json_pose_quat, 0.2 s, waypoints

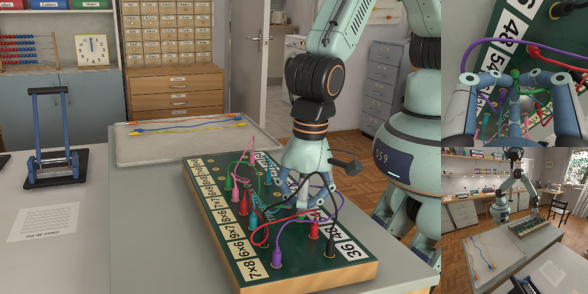R 457 222 66, 1 0 -100, 100 0 1, 9, tips 0 -12 132, 13 7 132, -9 5 131. Base. Camera 768 777 436, -24 -90 -37, -96 26 0
{"arm": {"position": [0.457, 0.222, 0.066], "rotation": [0.005, 0.709, 0.706, 0.003], "gripper": 0.009, "thumb": [0.000, -0.012, 0.132], "index": [0.013, 0.007, 0.132], "middle": [-0.009, 0.005, 0.131]}, "base": [0.000, 0.000, 0.000]}

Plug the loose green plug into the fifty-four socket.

{"arm": {"position": [0.457, 0.221, 0.051], "rotation": [0.002, 0.708, 0.706, 0.003], "gripper": 0.007, "thumb": [0.000, 0.005, 0.118], "index": [-0.011, -0.006, 0.110], "middle": [0.013, -0.008, 0.110]}}
